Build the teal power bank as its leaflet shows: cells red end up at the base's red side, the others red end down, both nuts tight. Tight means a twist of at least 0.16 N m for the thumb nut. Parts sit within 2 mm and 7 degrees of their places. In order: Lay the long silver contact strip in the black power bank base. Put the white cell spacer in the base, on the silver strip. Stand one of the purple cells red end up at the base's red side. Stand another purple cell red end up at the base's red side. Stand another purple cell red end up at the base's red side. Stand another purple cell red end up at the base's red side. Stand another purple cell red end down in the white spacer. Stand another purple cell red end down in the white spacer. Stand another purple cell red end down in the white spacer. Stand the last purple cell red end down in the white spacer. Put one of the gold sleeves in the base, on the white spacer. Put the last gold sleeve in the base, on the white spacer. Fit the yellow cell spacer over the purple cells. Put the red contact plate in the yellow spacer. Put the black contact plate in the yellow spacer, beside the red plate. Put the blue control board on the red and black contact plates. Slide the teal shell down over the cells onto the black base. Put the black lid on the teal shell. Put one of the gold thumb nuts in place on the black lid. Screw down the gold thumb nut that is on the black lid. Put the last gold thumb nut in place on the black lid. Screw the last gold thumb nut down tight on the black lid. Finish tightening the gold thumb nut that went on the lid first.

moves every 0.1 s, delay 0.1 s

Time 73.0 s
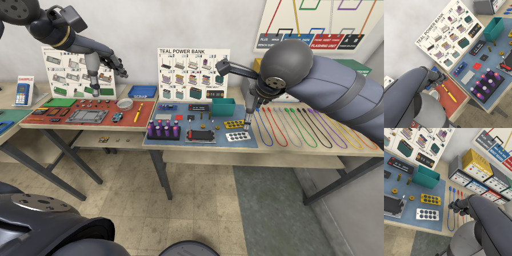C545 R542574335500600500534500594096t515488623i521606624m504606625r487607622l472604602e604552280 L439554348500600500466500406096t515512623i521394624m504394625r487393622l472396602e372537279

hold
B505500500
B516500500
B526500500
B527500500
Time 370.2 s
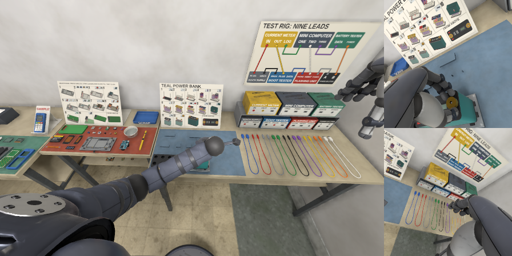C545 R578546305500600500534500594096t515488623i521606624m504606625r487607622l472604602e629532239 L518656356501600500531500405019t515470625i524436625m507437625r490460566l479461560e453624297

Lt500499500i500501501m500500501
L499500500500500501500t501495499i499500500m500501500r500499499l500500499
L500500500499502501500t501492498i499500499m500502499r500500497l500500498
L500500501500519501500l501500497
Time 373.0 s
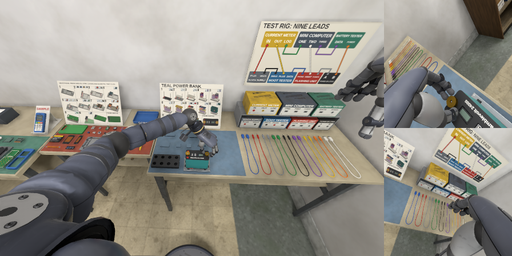C545 R578546305500600500534500594096t515488623i521606624m504606625r487607622l472604602e630532239 L518655356499600500405499530021t515471624i523434625m506435625r490459556l478458551e435597322

L501500498501452499500i500499500m500498500r500501504l500502504e477524476
L501500499500452499500t500502500r500499505l500501503e490537468
L500500500500451499500r500501506l501501505
L500500501501449500500t500501500i500499500e509530474
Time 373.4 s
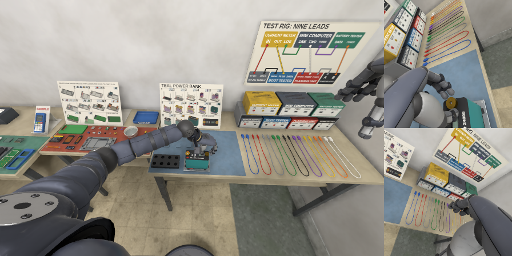C545 R578546305500600500534500594096t515488623i521606624m504606625r487607622l472604602e630532238 L518655355500600499408499461024t515473624i523434625m506433625r490459560l478460554e425605313

L500499501502449501500r500501504l500500503
L500500501501449501500l500500502
L500500501501449500500r500500502l500500502
L500502501501449500500t500498500i500501500m500502500l501501502
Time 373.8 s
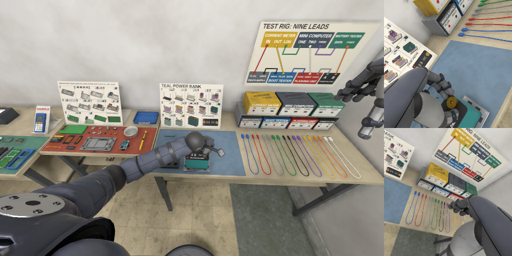C545 R578546305500600500534500594096t515488623i521606624m504606625r487607622l472604602e630532239 L518655356501600499458500409025t515473624i523433625m506433625r490460565l478460558e432617303

L500502500501449501500t500495500i500503500m500505500e549514488
L500501500500450501500
L500499500500465501500t501500500i500503500m500504500
L500500499500485502500t501501500i500503501
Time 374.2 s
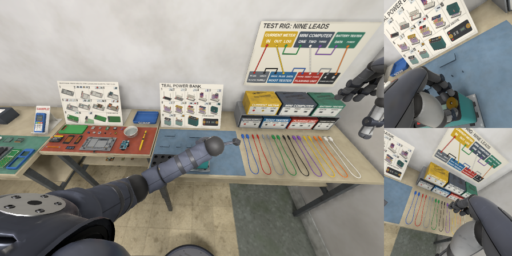C545 R578546305500600500534500594096t515488623i521606624m504606625r487607622l472604602e630532239 L518656356502600500528499404019t514471625i523436625m506437625r490460566l479461559e451624297

Lt501498499i500499500m500501499
Lt501493499i500500499m500502499r500500499l500500499
Lt500492498i500500499r500500497l500500497
L500499500
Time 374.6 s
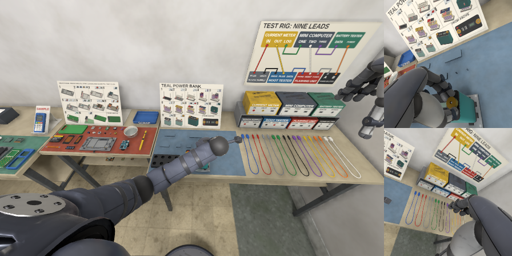C545 R578546305500600500534500594096t515488623i521606624m504606625r487607622l472604602e630532239 L518656356500600500534500406017t515470624i523436625m507438625r490460566l479461559e456624296

Li500501500m500502499r500500497l501500497
L500499502t500495499i500502500m500503499r500500497l501499498
Lt500494499r500500497l501499498
Lm499504499r500500497l500500498
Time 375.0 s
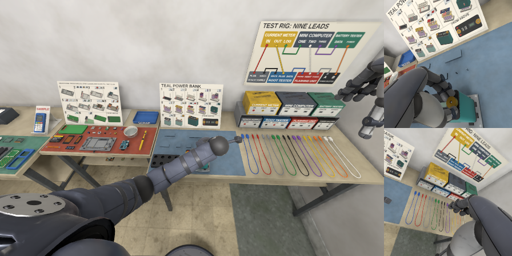C545 R578546305500600500534500594096t515488623i521606624m504606625r487607622l472604602e630532239 L518655356500600500534500406017t515469624i524437625m507439625r490460562l479460555e455624296

L500499500t501492498i499502499r500500497l500500498
Lt501491497i499503499l500500498
L500499500500508500500r500499498l500499498
L500500500500530500500t501490497i500504499m500505498
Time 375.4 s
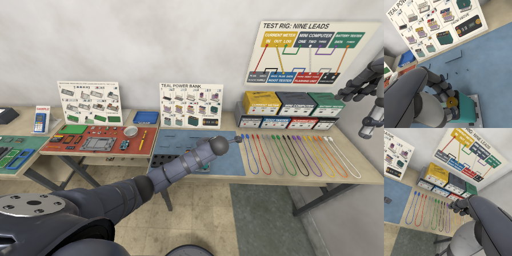C545 R578546305500600500534500594096t515488623i521606624m504606625r487607622l472604602e630532239 L518655356500600500533500406016t515468624i523437625m506439625r491460559l479460553e456624297

L499500500500548499500r499499499l500499499e450493511
L499499500500556499500t500489497i500504499m501506498r499499499l500499499
L500499500500557499500t500487497i499505499
L501500500500557500500r500499499l500499499
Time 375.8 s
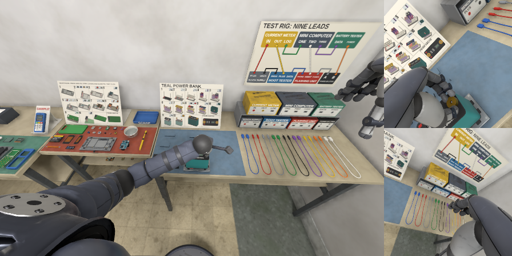C545 R578546305500600500534500594096t515488623i521606624m504606625r487607622l472604602e630532239 L518655356499600500465500406015t517468624i524438625m506440625r490459557l478459551e439621300

L501500500500555500500t499487496m500506497r500499499
L500499500499552499500
L500499500499549499500
L501500499499548499500e501468527
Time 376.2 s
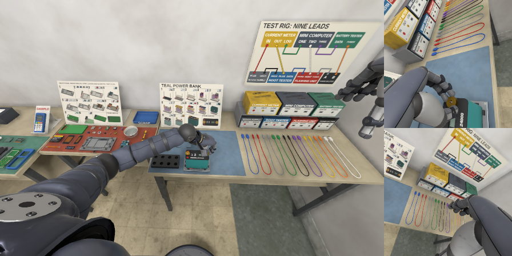C545 R578546305500600500534500594096t515488623i521606624m504606625r487607622l472604602e630532239 L518655356499600500409499458014t516467624i524437625m507439625r490458556l478458551e426610309

L501500499499547499500e510467528
L500499501499548499500
L500499500499551500500
L500499500500554500500
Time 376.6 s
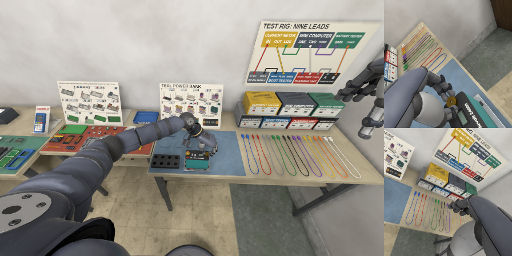C545 R578546305500600500534500594096t515488623i521606624m504606625r487607622l472604602e630532238 L518656356500600500404500527014t516467624i524437625m507439625r490458556l478458551e430598320

L500499500500556500500
L500499499500552500500t498488496i499506498r500499499
L500499499499542500500
L500499499499524501500t499493498i499503499m500504498r500499500
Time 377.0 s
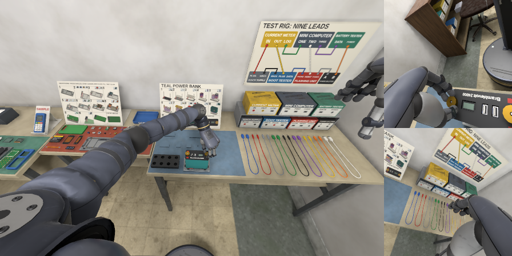C545 R578546305500600500534500594096t515488623i521606624m504606625r487607622l472604602e630532238 L518656356501600501449500586014t516467624i524437625m507439625r490458556l478458551e452593325

L500499499500501501500t501499500i499500500m500501500r500501500
L499499499501480500500t501501500i500498500m500498500e473506501
L499498500501462500500t501502500i500497500m500497500
L499498500500453500500t500503500i500496500m500496500
